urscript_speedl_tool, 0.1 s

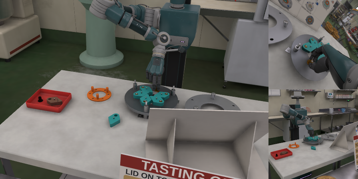R 124 657 1101, -1 100 -3, -27 -3 -96, 10, tips 16 34 124, 24 60 125, 7 59 125, -10 43 56, -22 42 51. Base. Camera 718, 1 52 85, 100 -2 0

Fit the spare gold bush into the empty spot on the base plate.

speedl(in_tool([-0.001, 0.003, -0.077, 0.00, 0.00, 0.00]), a=5)
rq_move(192)
set_thumb([-0.001, -0.027, 0.000])
set_index([0.000, 0.024, 0.000])
set_middle([0.000, 0.029, -0.001])
set_ring([0.001, -0.006, 0.021])
set_little([-0.001, -0.010, 0.021])
set_base([0.000, 0.000, 0.00])
